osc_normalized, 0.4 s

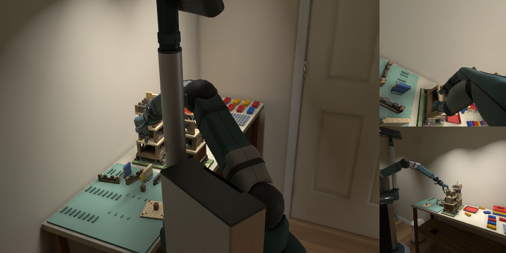R 166 750 185, 14 17 -98, 0 99 17, 10, tips 15 29 124, 15 64 126, 6 43 74. Base. Camera -518 -528 931, 52 73 -44, 80 -60 -3

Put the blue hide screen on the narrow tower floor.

[-0.225, 0.109, -0.159, -0.059, -0.271, 0.357, 0.80, 0.000, 0.000, 0.000, 0.000, 0.000, 0.000, 0.000, 0.000, 0.000, 0.000, 0.000, 0.000]
